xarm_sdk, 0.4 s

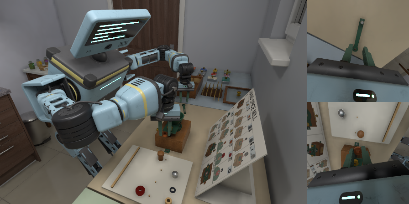R 509 -125 134, 0 0 -100, -92 -38 0, 22. L 472 320 59, 0 0 -100, -94 -34 0, 30. Base. Camera 704 -645 577, -37 80 -48, 91 41 -3
right.set_servo_cartesian([509.0, -125.3, 134.4, 180.0, -0.1, -67.5])
right.set_gripper_position(171)
left.set_servo_cartesian([472.4, 319.8, 58.7, -179.9, 0.0, -70.1])
left.set_gripper_position(235)
base.move(0.0, 0.0, 0.0)

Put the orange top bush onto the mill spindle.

right.set_servo_cartesian([510.0, -36.5, 201.7, 179.9, -0.1, -62.1])
right.set_gripper_position(99)
left.set_servo_cartesian([472.5, 320.0, 58.7, -179.9, -0.1, -70.1])
